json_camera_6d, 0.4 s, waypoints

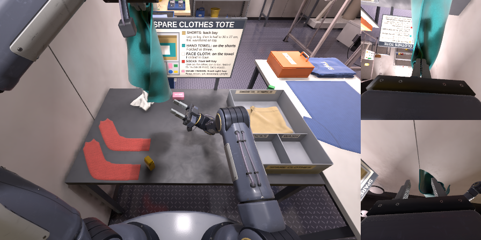R -30 -66 775, -85 -46 -26, -20 74 -64, 55. L -100 -287 395, 0 -29 96, -100 0 0, 3. Base. Head 0 49. Camera 785, 0 -66 -75
{"right": {"position": [-0.030, -0.066, 0.775], "rotation": [-0.484, 0.494, 0.722, -0.202, 0.740, -0.641], "gripper": 0.055}, "left": {"position": [-0.100, -0.287, 0.395], "rotation": [0.000, 0.957, 0.291, -1.000, -0.001, 0.003], "gripper": 0.003}, "base": [0.000, 0.000, 0.000], "head": [0.001, 0.850]}

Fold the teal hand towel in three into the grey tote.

{"right": {"position": [-0.076, -0.085, 0.760], "rotation": [-0.591, 0.406, 0.697, -0.253, 0.727, -0.638], "gripper": 0.055}, "left": {"position": [-0.100, -0.287, 0.395], "rotation": [0.001, 0.956, 0.292, -1.000, 0.000, 0.002], "gripper": 0.001}, "base": [0.000, 0.000, 0.000], "head": [0.002, 0.848]}
